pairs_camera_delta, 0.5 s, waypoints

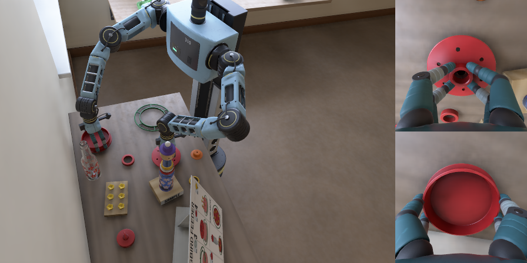R -481 31 1389, -10 63 77, 57 67 -48, 112, tips 20 -68 129, 19 70 128, -19 70 129, -19 -68 129. L -144 102 1361, -10 63 77, 37 74 -56, 17, tips 19 16 129, 19 -17 130, -19 -18 130, -19 18 130. Base. Camera 1162, 10 -63 -77

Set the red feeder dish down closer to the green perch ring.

R: position x=+76 y=-32 z=-6 grip=-4 thumb thumb_x=-1 thumb_y=+22 thumb_z=+6 index index_x=+0 index_y=-36 index_z=+7 middle middle_x=+0 middle_y=-35 middle_z=+7 ring ring_x=+0 ring_y=+36 ring_z=+7 | L: position x=-7 y=-53 z=-50 rotation rx=-0.1 ry=+0.6 rz=+0.7 grip=-16 thumb thumb_x=-1 thumb_y=-15 thumb_z=-7 index index_x=+0 index_y=+26 index_z=-13 middle middle_x=+0 middle_y=+26 middle_z=-12 ring ring_x=+0 ring_y=-27 ring_z=-14 | base forward=+0 left=+0 turn_left=+0.0
